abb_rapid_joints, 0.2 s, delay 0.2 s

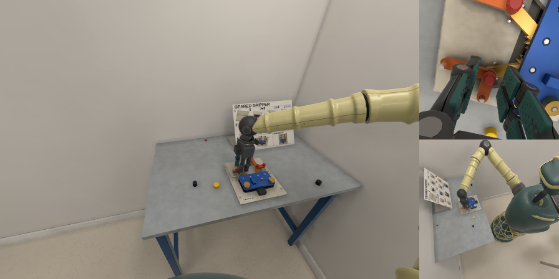R joints 125 39 50 116 109 65 139, 654 -141 63, 0 0 -100, -97 -25 0, 34. Torso joints 559. Base. Camera 139 3 576, 82 3 -57, 4 -100 0
MoveAbsJ [125.4,38.5,50.5,116.4,109.2,65.1,139.4], vmax, fine, tool0;
g_MoveTo 34.0;
Set_torso [559.1];
Set_base [0.0,0.0,0.0];

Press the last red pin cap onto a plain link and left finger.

MoveAbsJ [126.5,37.5,51.9,114.0,112.0,67.2,137.7], vmax, fine, tool0;
Set_base [0.1,0.0,0.0];
